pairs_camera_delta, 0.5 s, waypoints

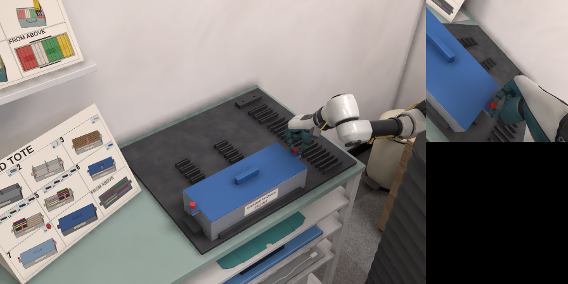R 248 18 1468, -2 73 68, -77 -45 46, 3, tips 15 34 125, 16 60 126, 7 44 66, -10 42 59, -22 41 54. Base. Camera 1106, -1 -75 -67

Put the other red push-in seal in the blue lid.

position x=+0 y=+1 z=+1 rotation rx=+0.2 ry=+0.2 rz=+0.1 grip=+14 thumb thumb_x=+0 thumb_y=-10 thumb_z=+0 index index_x=-1 index_y=+8 index_z=+0 middle middle_x=+0 middle_y=+0 middle_z=+1 ring ring_x=+0 ring_y=+0 ring_z=+0 little little_x=+0 little_y=+0 little_z=+2 | base forward=+0 left=+0 turn_left=+0.0
